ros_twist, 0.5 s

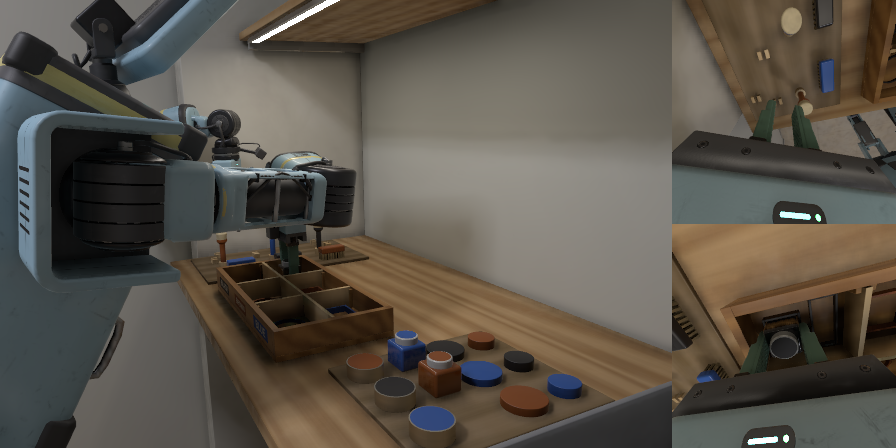R 506 108 38, 1 0 -100, -22 -97 0, 41. L 491 353 154, 0 0 -100, -64 -77 0, 24. Base. Camera -85 -843 358, 59 78 -19, 79 -61 -4

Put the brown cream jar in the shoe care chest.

right_twist: {linear: {x: 0.000, y: 0.000, z: 0.000}, angular: {x: 0.02, y: 0.01, z: 0.00}}
right_gripper: {position: 0.056}
left_twist: {linear: {x: 0.000, y: 0.000, z: 0.000}, angular: {x: 0.00, y: 0.00, z: 0.00}}
left_gripper: {position: 0.024}
cmd_vel: {linear: {x: 0.000, y: 0.000}, angular: {z: 0.000}}
